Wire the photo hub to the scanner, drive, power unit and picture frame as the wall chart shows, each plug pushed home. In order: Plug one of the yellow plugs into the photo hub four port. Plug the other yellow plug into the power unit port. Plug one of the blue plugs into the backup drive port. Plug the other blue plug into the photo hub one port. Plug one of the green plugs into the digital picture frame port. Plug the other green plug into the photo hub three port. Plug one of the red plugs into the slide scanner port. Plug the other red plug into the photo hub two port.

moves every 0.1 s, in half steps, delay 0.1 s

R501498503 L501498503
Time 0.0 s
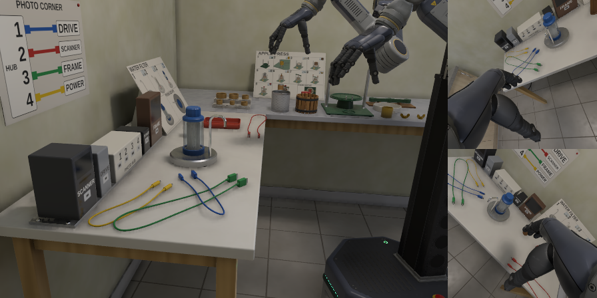C520 R558522558500600500401500487096t515488623i521606624m504606625r487607622l472604602e636524548 L587534483500600500599500513096t515512623i521394624m504394625r487393622l472396602e662529447

B502501499
B508502497
B516503494
R497502501 B523505491
B531507488
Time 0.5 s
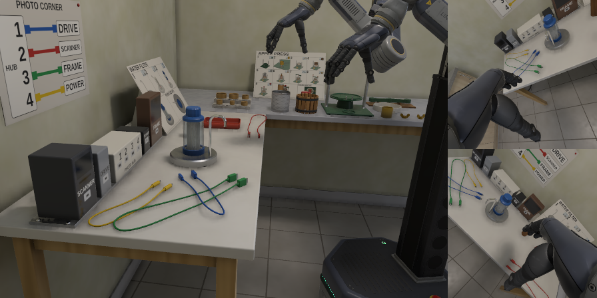C520 R554522559500600500401500488096t515488623i521606624m504606625r487607622l472604602e633523548 L582534483500600500599500512096t515512623i521394624m504394625r487393622l472396602e657529446

B538509485
B543510483
B547510481
B552511480
B555512479
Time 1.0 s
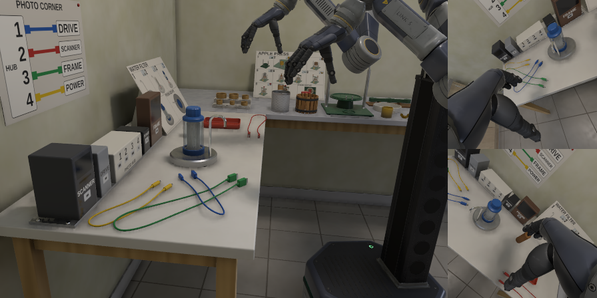C520 R532522559500600500400500495096t515488623i521606624m504606625r487607622l472604602e612523543 L555534481500600500600500505096t515512623i521394624m504394625r487393622l472396602e630529440

B557512478
B558512477
B558512477
B557512478
B555512479
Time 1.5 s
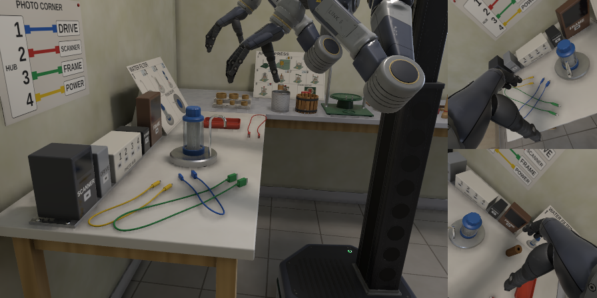C520 R502522562500600500400500503096t515488623i521606624m504606625r487607622l472604602e581523539 L518534483500600500600500497096t515512623i521394624m504394625r487393622l472396602e590529435

B551512480
B547510481
B542509484
B535508486
B528507489
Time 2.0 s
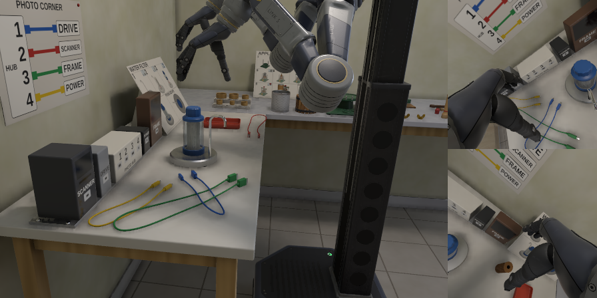C520 R477522566501600500401501510096t515488623i521606624m504606625r487607622l472604602e553523538 L488534486500600500599500490096t515512623i521394624m504394625r487393622l472396602e555529433

B522505491
B514503494
B506501497
L506498502
hold
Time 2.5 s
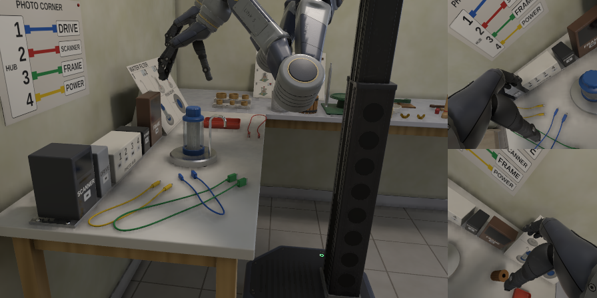C520 R469522568501600500401501513096t515488623i521606624m504606625r487607622l472604602e543524538 L478534487501600500599500487096t515512623i521394624m504394625r487393622l472396602e542529433

hold
hold
hold
hold
hold
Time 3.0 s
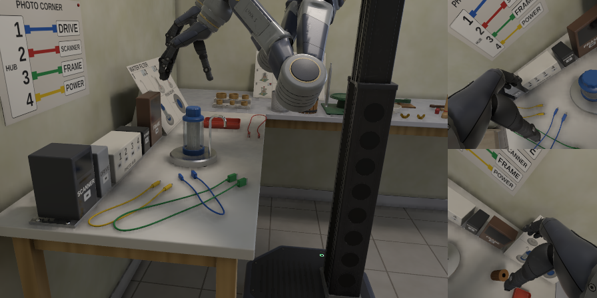C520 R470522568501600500401501513096t515488623i521606624m504606625r487607622l472604602e543523538 L478535487500600500599500487096t515512623i521394624m504394625r487393622l472396602e542529433

hold
R528500540
R552504579
R560508595
R560510597e476504523
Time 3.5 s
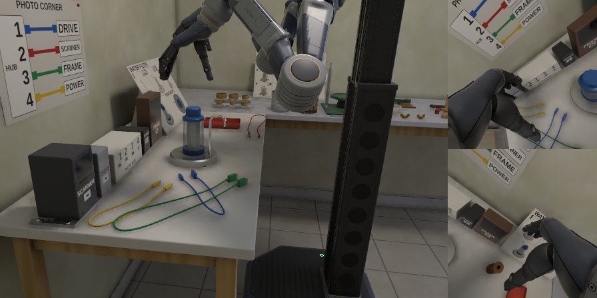C520 R476523578500600500401500513096t515488623i521606624m504606625r487607622l472604602e542525540 L479534487500600500599500487096t515512623i521394624m504394625r487393622l472396602e542529433

R553512597e467482507
R547516597e457462501
R545520598e445456509
R545522598e437450519
R560524586e439444520
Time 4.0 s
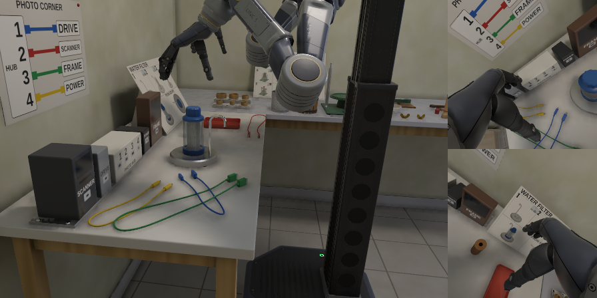C520 R489528605500600500401500513096t515488623i521606624m504606625r487607622l472604602e531520544 L479534487500600500599500487096t515512623i521394624m504394625r487393622l472396602e542529433

R571522567e445444520
R551514536e468466516
R519504511e490490505
hold
hold
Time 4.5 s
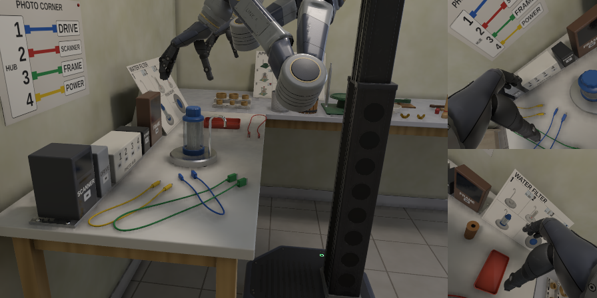C520 R500532617500600500401500513096t515488623i521606624m504606625r487607622l472604602e520509548 L479534487500600500599500487096t515512623i521394624m504394625r487393622l472396602e542530433

hold
B496500499
B491500498
B491500498
hold
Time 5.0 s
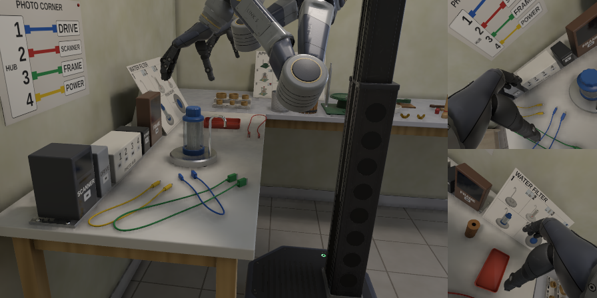C520 R502532616501600500401501513096t515488623i521606624m504606625r487607622l472604602e522509548 L480535488500600500599500487096t515512623i521394624m504394625r487393622l472396602e543530433

hold
hold
R497502503
L504498501i499500500m500507500r500502500
Li497500500m500533494r500520501l501508504
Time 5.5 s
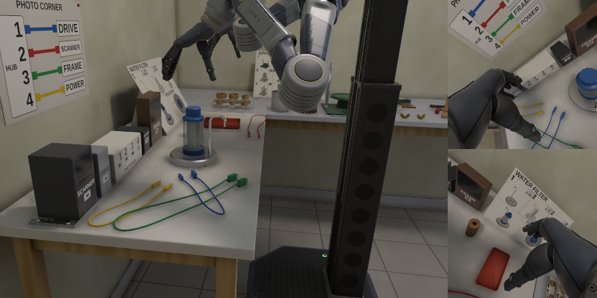C520 R503532617501600500401501513096t515488623i521606624m504606625r487607622l472604602e523509548 L480535488501600500599499487096t515512623i521394624m504394625r487393622l472396602e544530433

Li495500500m501555473r501551487l503537506
Lm502550457r502561457l507561486
Li497500500m502526462r502540448l506552460
Lm501508479r502514464l504525456
Lr501501488l500503472
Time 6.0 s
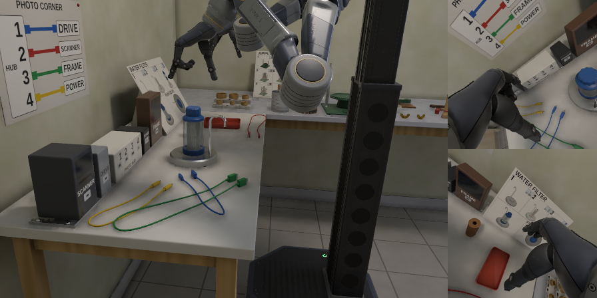C520 R503531617500600500401500513096t515488623i521606624m504606625r487607622l472604602e523509548 L481534487500600500599500487072t515512623i516395624m506456581r490460575l479461578e544530433

Lm500500495r500500498l500500492
L501502496502502501500t500496501i500508501r500499496l500499496
L481528471512512496500t500488501i500516500
L461556445524522494500t500487501i500515497m500500499
L459578440527522495500t500488498i500514488
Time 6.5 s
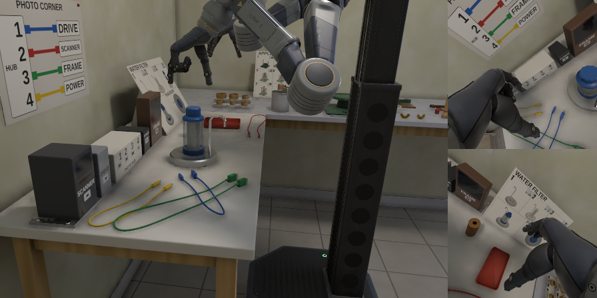C520 R503531617500600500401500513096t515488623i521606624m504606625r487607622l472604602e523509548 L478539484503600506598498481057t515504624i515408625m506456575r490459566l478461560e549531433

L466590447522520498500t500490493i501512484
L473598458518516496500t500488485i501510487
L475602465516514497500t500490485i501510494e518516520
L479604471512512496500t501489489i501510499
L481604471510510495500t501489495i500505500
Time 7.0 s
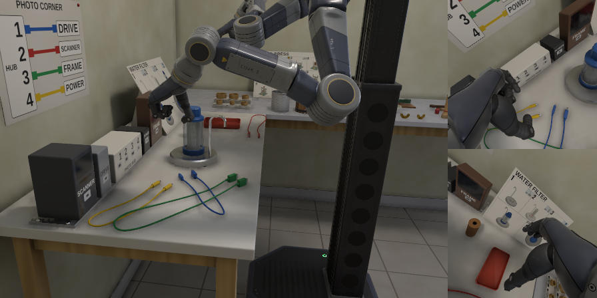C520 R503531617500600500401500513096t515488623i521606624m504606625r487607622l472604602e523509548 L469565471509597524593500464028t516485609i517427608m506456574r490459566l478461560e561539440

L481604476510510497500t501490498i500504500
L483604477510510497500t500498500i500502500
L484604479510508497500t500501500e469500503
L486598480507506498500t500499500e463496501
L492560486503504499500t501497500
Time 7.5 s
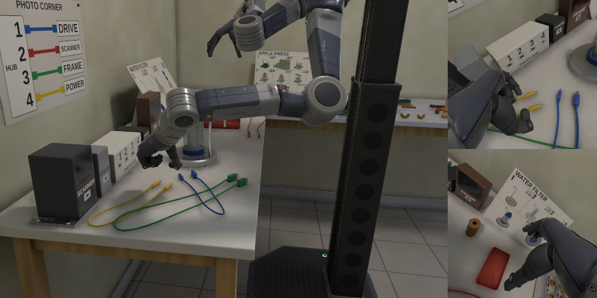C520 R503531616500600500401500513096t515488623i521606624m504606625r487607622l472604602e523509548 L465594465516593533590500456017t517477606i517433608m506456574r490459566l478461560e556541442

Lt500499499i500502499
L502498501499500502500t500495499i501507498m500500498r500500498l501500498
L504496501t500499500i500502500m500500499r500501500l501500500
Lt501495499i501504499m500500498r500500498l500500499
Lt500501501i499497501m500500501r500500501l500500501
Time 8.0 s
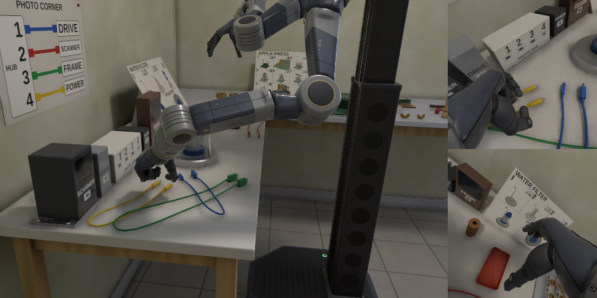C520 R504531617500600500401500513096t515488623i521606624m504606625r487607622l472604602e523509548 L464599464517593534589500455011t517472606i518436607m506457573r490460566l479461559e553541443

hold
L504498501t500502501m500500502
hold
Li500499500
L503498503
hold
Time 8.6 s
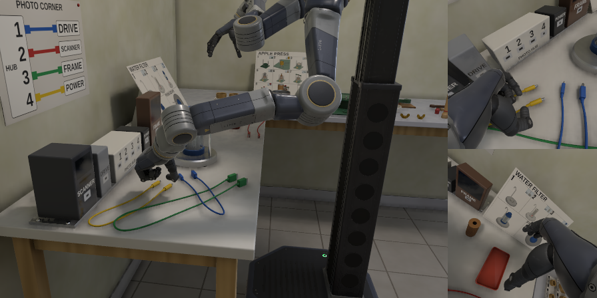C520 R503531616500600500401500513096t515488623i521606624m504606625r487607622l472604602e523509548 L464599464517593533589500455013t517473607i517434608m506457574r490460566l479461560e553541443

hold
L509526521
L516550536500502500500
L515550529
L507536509
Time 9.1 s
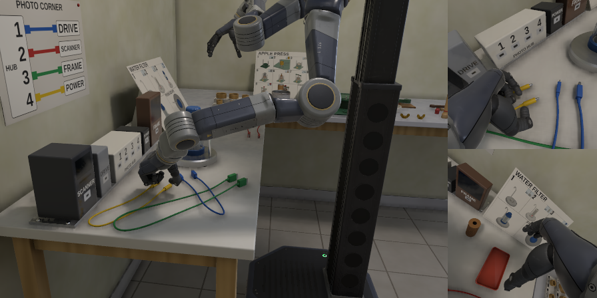C520 R503531616500600500401500513096t515488623i521606624m504606625r487607622l472604602e523509548 L466605468517593534589500454013t517473607i517433608m506457574r490460566l479461560e554543446

L509518499
L515504495
L518498492
L518498492
L517498494
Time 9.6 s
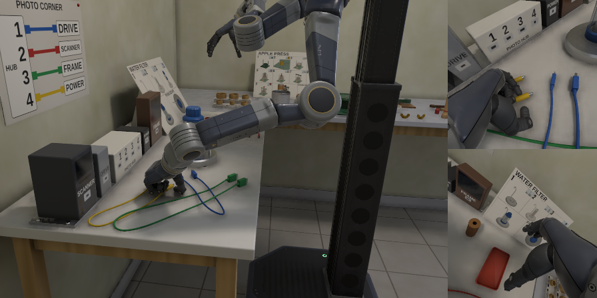C520 R503531616500600500401500513096t515488623i521606624m504606625r487607622l472604602e523509548 L469610468517593533589500454013t517473607i517433608m506457574r490460566l479461560e555544448

L517496494
L510484497
L497472501e499492487
L469466508
L441466510
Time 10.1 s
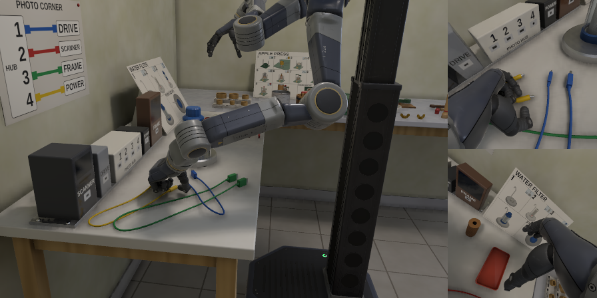C520 R503531616500600500401500513096t515488623i521606624m504606625r487607622l472604602e523509548 L471607466517593533589500454013t517473607i517433608m506457574r490460566l479461560e558544447

L422466514500498500500
L422468514
L453480510
L486492503
L502496501
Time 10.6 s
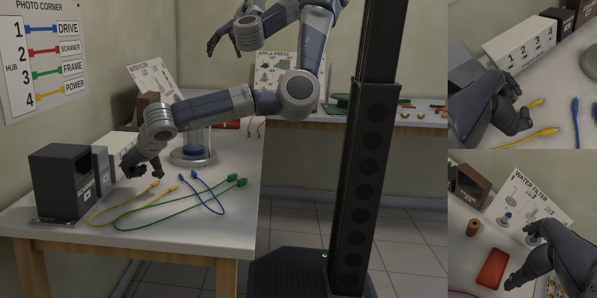C520 R503532616500600500401500513096t515488623i521606624m504606625r487607622l472604602e523509548 L453599469517593533589500454013t517473607i517433608m506457574r490460566l479461560e542538443

hold
L505502504t500499500
L509520521500496500500t500496499i500503499m500500499r500500499l500500499
L515538535500494500500t500498500i500502500m500499500r499500500l500501500e515516516
L513540528500494500500t501496498i501504498m500500499r500500499l500500499
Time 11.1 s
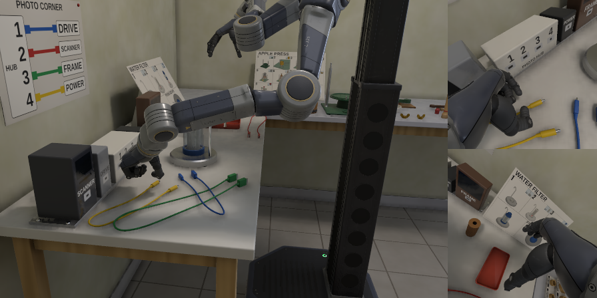C520 R503531616500600500401500513096t515488623i521606624m504606625r487607622l472604602e523509548 L454601470517593534590500456011t517472606i517434608m506457574r490460566l479461559e543539444

L505534510t500501500i500500501m500500501r500500501l500500501
L501528503t500498499i500504499m500500499r500500499l500500499
L502520501t500502501i500499501m500500501r500500501l500500501
Lt500501501i500499500
Lm500500501
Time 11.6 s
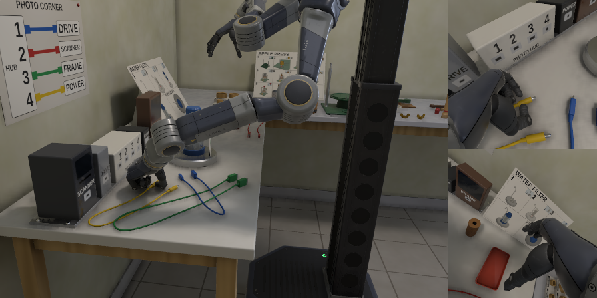C520 R503531616500600500401500513096t515488623i521606624m504606625r487607622l472604602e523509548 L455610474516593534591500458007t518469605i518437607m506456573r490460566l478461559e543541448

hold
Lt500502501
Lt499497501i500504501
L504500501
Lt500496500i501505500
L504502501i501505500
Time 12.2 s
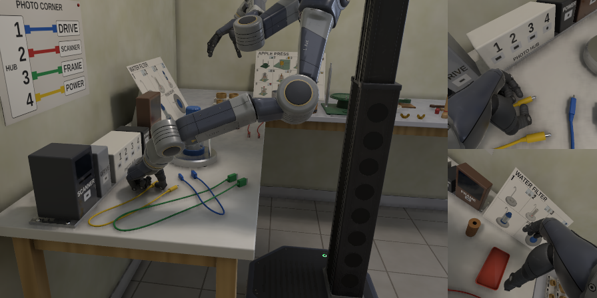C520 R503531617500600500401500513096t515488623i521606624m504606625r487607622l472604602e523509548 L455610474516593534591500458005t518468607i518439608m506457574r490460567l478461560e544541448

Lt500498500i501505500
Lt500498500i500505500
Lt500502500i500501500
Lt500499498i500502498m500500499r500500498l501500499
Lt500496497i500504497m500500497r500500497l501500497
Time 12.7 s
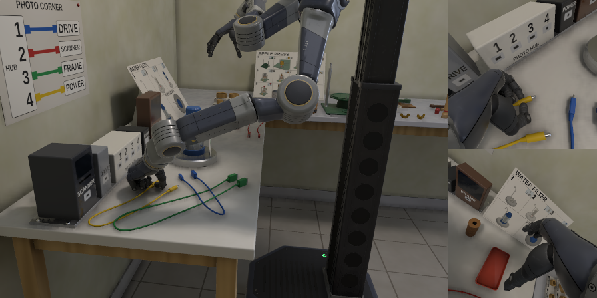C520 R503531617500600500401500513096t515488623i521606624m504606625r487607622l472604602e523509548 L455610474516593534591500458002t518467606i519443608m506457574r490460566l478461560e544541448

Lt500495498r500500497
Li501504499m500500497r500500497l501500497
Lt500496499i501505499m500500497r500500497
L502498501t500495498i501505498m500500497r500500497l501500498
L504492501t501494498i501506498m500500497r500500497l500500498
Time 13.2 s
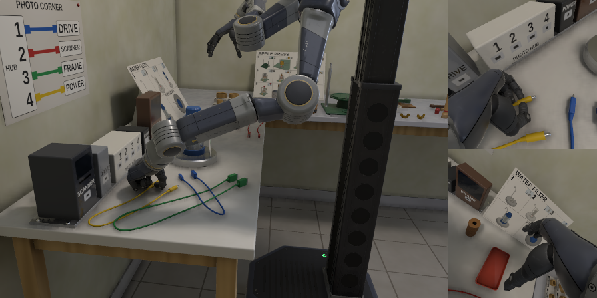C520 R503531617500600500401500513096t515488623i521606624m504606625r487607622l472604602e523509548 L455610474516593534591500458000t518465605i519444607m506456570r490460562l479461556e544541448

L503480503m500500497r500500497l500500498
L502452511499490497500t500496499i500504499m500500497l500500498
L501432520498478495500t500498499i500502499m500500497r500499498l500499498
L501448530496466492500t500497499m500499499r499498499l500499499e530508499
L502476541497456490500i501503498l500499500e524512511
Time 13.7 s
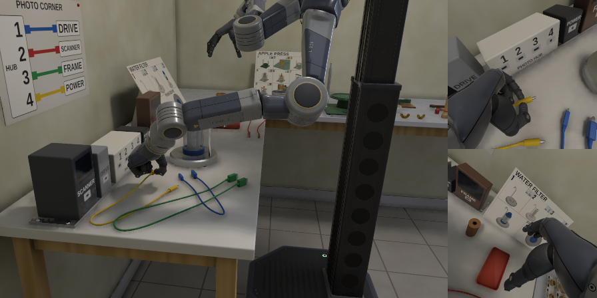C520 R503531616500600500401500513096t515488623i521606624m504606625r487607622l472604602e523509548 L455600477514593535595497469000t518465606i519444608m506456565r490460558l479460553e548542447

L500490547498452489500t501496498i501504497m500499500l500499500e519518524
L498490544498452489500t501495498i501505497m500500499r500499499l500499499
R502500501 L498492544500452487500t501494497m500500498
L499492542502450488500i501506497r500499498
L499494542502450490500
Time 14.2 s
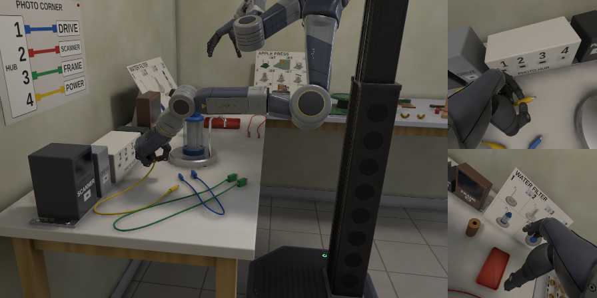C520 R503531616500600500401500513096t515488623i521606624m504606625r487607622l472604602e523509548 L454597488508592539598486513000t518465606i519445608m506455564r490458557l478459552e553547453

L499494542502450490500t501494497r500499499l500500499
L501494543504450489500
L501496543506450489500
L501496543506452489500e471498515
L501496543508452490500e465494513
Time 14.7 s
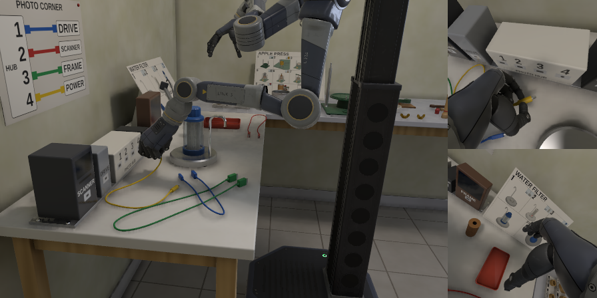C520 R503531617500600500401500513096t515488623i521606624m504606625r487607622l472604602e523509548 L453596500498590544580475555000t518465606i519445608m506455563r490457556l478459551e551550463

L500496540509450493500e465494515
L501498543509450493500
L501498543509452493500
L502498541508456495500t501495498i501505498
L501498526505472498500t501494497i501506497
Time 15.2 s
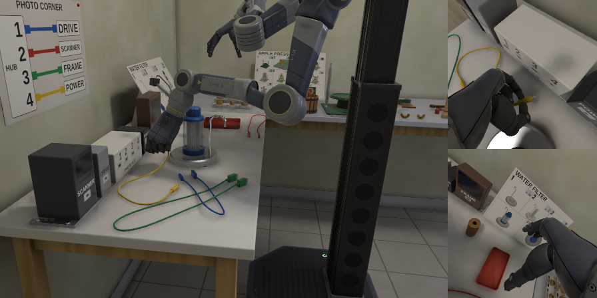C520 R503531617500600500401500513096t515488623i521606624m504606625r487607622l472604602e523509548 L453595512484587547546465581000t518465606i519445608m506455563r490457556l478459551e542549468

L501498509503490499500t500496499i500504498
hold
Lt500497499i500503499m500500502r500501502l501500501
Ll501500502
Lm500500503r500501502l501501502
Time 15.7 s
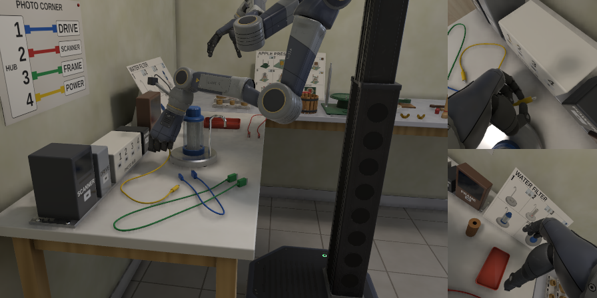C520 R503531616500600500401500513096t515488623i521606624m504606625r487607622l472604602e523509548 L452595514480586547539463584000t517465606i519445608m506456564r490458557l478459551e539548470

L497504503500490500500t501495498i501505497m500500501
L485510507500470500500t501494497m500500499r500500499l500500499
L476514512500460500500i501506496r500499498l500499499
L472514513500458500500i501506497m500499498l500499499
L472510511500468500500l500499499
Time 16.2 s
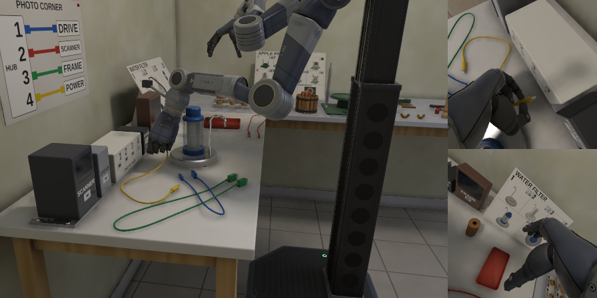C520 R503531617500600500401500513096t515488623i521606624m504606625r487607622l472604602e523509548 L448598516471586542519463591000t518465606i519445608m506456564r490457557l478459552e533547473

L481502506500484500500
L489498502
L491498501
L493498502
L493498502
